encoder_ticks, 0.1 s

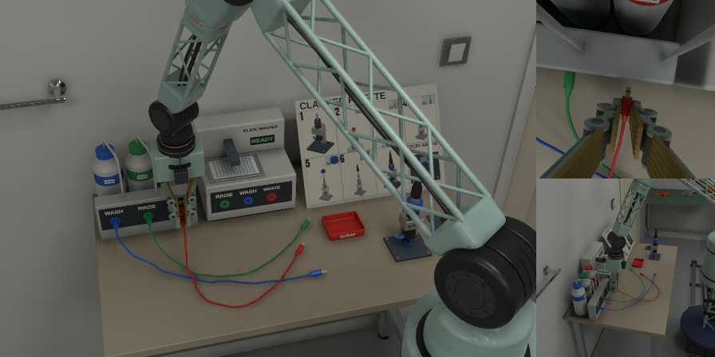R joints 56 51 102 -6 23 39, 469 -681 78, 1 -8 -100, -100 -1 -1, 13. Torso joints 233. Camera 565 694 1230, -18 -78 -60, -97 23 0
2688,2629,3211,1979,2306,2488,13,233

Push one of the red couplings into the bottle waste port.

2690,2633,3198,1984,2323,2480,0,233
